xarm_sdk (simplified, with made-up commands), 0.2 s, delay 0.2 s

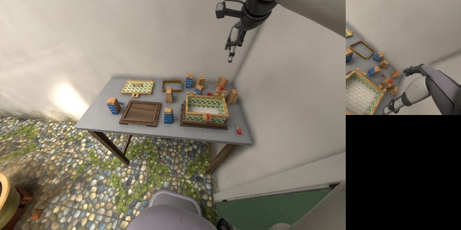R 581 -75 1158, 0 0 -100, 100 0 0, 81, tips 13 -11 103, 20 89 104, 5 90 105, -9 33 58. Base. Head 14 51. Camera 125 17 1336, 61 15 -78, 24 -97 0
arm.set_servo_cartesian([581.0, -75.3, 1158.2, -179.9, -0.1, 90.0])
arm.set_gripper_position(850)
arm.move_thumb(12.6, -10.5, 103.2)
arm.move_index(19.8, 88.9, 104.3)
arm.move_middle(5.2, 89.6, 105.3)
arm.move_ring(-8.7, 33.3, 57.6)
base.move(0.0, 0.0, 0.0)
head.move(13.7, 51.2)

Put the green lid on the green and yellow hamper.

arm.set_servo_cartesian([579.2, -76.8, 1159.0, -180.0, -0.1, 90.0])
arm.move_thumb(12.5, -10.3, 103.3)
arm.move_index(19.9, 89.0, 104.3)
arm.move_middle(4.8, 89.6, 105.3)
arm.move_ring(-8.7, 33.3, 55.5)
base.move(7.8, 12.2, 0.8)
